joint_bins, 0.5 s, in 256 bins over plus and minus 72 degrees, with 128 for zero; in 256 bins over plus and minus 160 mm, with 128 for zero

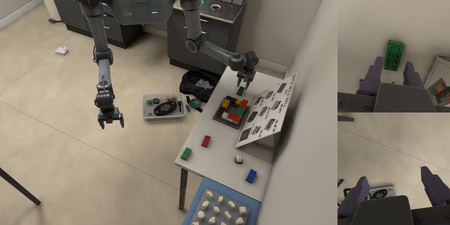R joints 7 0 -6 94 2 -101 4, 468 -205 77, 0 0 -100, 0 -100 0, 94. L joints -6 5 44 99 48 -101 56, 232 572 59, 0 0 -100, 55 83 0, 40. Torso joints 618. Base. Camera 1285 37 1193, -62 5 -79, 9 100 -1

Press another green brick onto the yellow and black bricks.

128 128 128 128 128 128 128 255 135 123 135 119 126 139 122 1 128 128 128 128
